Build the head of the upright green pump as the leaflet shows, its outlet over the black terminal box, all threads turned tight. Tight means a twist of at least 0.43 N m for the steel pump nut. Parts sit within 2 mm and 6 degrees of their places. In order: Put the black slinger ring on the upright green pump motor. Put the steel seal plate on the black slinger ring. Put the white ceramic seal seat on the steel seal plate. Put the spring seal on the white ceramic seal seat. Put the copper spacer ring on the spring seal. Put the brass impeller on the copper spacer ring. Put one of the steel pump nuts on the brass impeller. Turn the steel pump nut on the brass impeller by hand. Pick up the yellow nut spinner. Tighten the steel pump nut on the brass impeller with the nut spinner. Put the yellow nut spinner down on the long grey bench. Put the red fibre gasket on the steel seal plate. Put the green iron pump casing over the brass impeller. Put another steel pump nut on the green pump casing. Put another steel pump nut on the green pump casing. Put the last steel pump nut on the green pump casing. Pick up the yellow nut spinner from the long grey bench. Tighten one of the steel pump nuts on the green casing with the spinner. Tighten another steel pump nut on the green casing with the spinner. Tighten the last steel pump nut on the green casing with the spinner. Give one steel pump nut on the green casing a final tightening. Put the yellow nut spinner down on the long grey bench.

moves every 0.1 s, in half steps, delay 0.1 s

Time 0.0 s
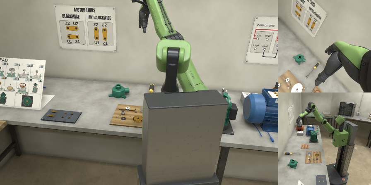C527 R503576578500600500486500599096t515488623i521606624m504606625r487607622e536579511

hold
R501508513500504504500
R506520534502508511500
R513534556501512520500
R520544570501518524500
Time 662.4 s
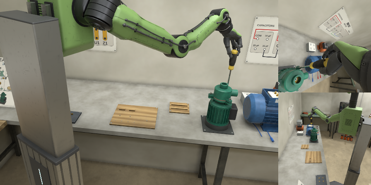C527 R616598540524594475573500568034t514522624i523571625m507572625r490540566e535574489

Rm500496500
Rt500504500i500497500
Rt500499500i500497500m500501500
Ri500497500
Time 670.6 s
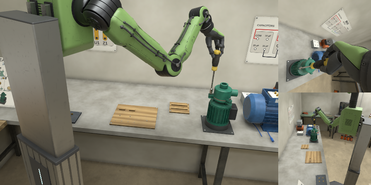C527 R591595530521595475578500563024t514527624i523565625m506567625r490543555e527590478

hold
R500500500
R499496502
R501496503
R503498503
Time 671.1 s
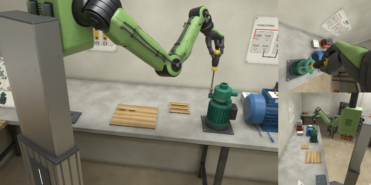C527 R591595530520595475578500563024t514527624i523565625m506567625r490543555e527590478

R503498503
hold
R499500502t502539483i498481493m500480491
hold
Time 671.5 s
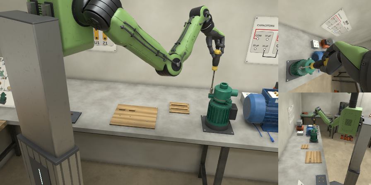C527 R591595531520595475578500563024t514527624i523565625m506567625r490543555e528590479

hold
hold
R498498499
R498496499t505539482
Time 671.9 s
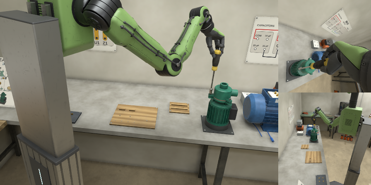C527 R591595531521595475577500563024t512527624i524565625m507568625r490543555e527590479

R500496500
R504496501
hold
Rt507539482
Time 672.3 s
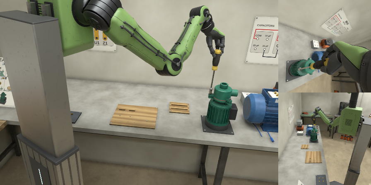C527 R592595531520595475578500563024t512527624i524564625m507568625r490543555e528590479

R501502498
R501504498
hold
hold
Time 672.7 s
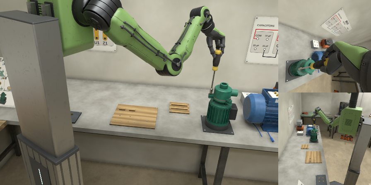C527 R592595531521595475578500563024t513527624i524565625m507568625r490543555e528590479

hold
hold
Rt507539482
R499502502
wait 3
R500500500
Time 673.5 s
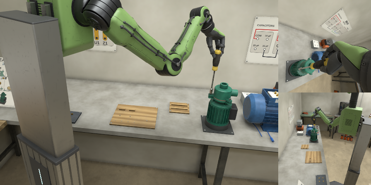C527 R592595531521595475578500563024t513527624i524565625m507567625r490543555e528590479

R500498500t508540482
R502496501
hold
R500496500
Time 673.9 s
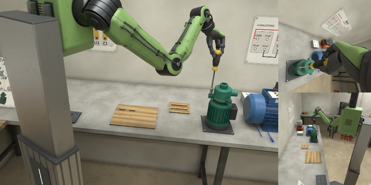C527 R592595531520595475578500563024t516527624i524565625m507567625r490543555e528590479

hold
hold
hold
hold
Rt504537484i497482494m498482492
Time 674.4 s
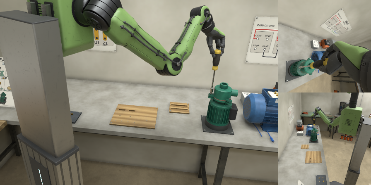C527 R592595531520595475578500563024t516527624i524565625m507567625r490543555e528589479

Rt503532487i497485495m499485493
Rt502529489i497487495m499486494
Rt502526491i498488496m500487495
Rt501524492i499488496m500488495
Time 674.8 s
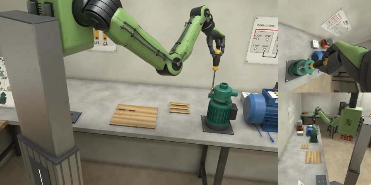C527 R592595531521595475578500563025t516527624i522566625m506567625r490543555e528589479

Rt501523493i499489497m500489496
Rt500522493
Ri498490497m499490496
Rt500521494
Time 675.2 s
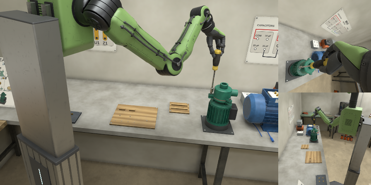C527 R592595531521595475578500563025t516526624i523566625m507567625r490543555e528589479

Rm500490496
hold
Rt500520494i499491498
R498498499m500491496
